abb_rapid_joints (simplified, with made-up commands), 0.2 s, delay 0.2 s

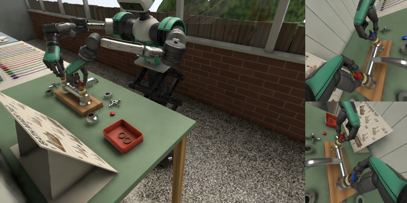R joints 110 40 -88 83 99 -62 -2, 617 -90 988, -3 2 -100, 69 72 -1, 15, tips 16 31 125, 24 60 126, 7 61 125, -10 43 56, -22 42 51. L joints 101 40 -75 86 88 -66 3, 617 90 987, -1 -3 -100, -73 68 -1, 15, tips 15 -31 124, 24 -61 126, 6 -62 125, -10 -42 56, -22 -42 51. Torso joints 185. Base. Camera 943 839 1380, -61 -56 -56, -66 75 -4
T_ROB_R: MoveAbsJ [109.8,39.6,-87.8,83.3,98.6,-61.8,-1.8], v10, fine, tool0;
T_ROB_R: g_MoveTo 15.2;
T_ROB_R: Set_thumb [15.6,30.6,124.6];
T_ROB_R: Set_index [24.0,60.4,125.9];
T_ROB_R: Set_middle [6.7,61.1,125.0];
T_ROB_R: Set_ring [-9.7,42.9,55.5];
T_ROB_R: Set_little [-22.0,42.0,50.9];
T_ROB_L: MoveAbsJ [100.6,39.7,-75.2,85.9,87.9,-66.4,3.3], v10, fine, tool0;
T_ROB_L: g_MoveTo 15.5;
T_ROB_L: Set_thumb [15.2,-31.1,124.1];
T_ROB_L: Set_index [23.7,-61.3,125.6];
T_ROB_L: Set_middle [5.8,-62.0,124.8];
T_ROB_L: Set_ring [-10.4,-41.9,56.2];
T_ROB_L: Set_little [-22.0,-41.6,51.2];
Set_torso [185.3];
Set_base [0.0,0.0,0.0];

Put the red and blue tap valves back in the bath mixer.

T_ROB_R: MoveAbsJ [108.9,40.0,-88.1,84.1,97.8,-60.8,-1.6], v30, fine, tool0;
T_ROB_R: g_MoveTo 0.4;
T_ROB_R: Set_thumb [17.9,46.4,119.7];
T_ROB_R: Set_index [22.2,51.3,123.0];
T_ROB_R: Set_middle [6.4,54.4,122.2];
T_ROB_R: Set_ring [-9.8,43.0,55.2];
T_ROB_R: Set_little [-21.5,41.6,51.4];
T_ROB_L: MoveAbsJ [99.6,40.2,-75.4,86.7,87.2,-65.5,3.5], v30, fine, tool0;
T_ROB_L: g_MoveTo 0.6;
T_ROB_L: Set_thumb [16.2,-43.7,120.3];
T_ROB_L: Set_index [22.6,-54.4,123.5];
T_ROB_L: Set_middle [5.5,-56.5,123.2];
T_ROB_L: Set_ring [-10.6,-42.1,56.0];
T_ROB_L: Set_little [-21.5,-41.7,51.0];
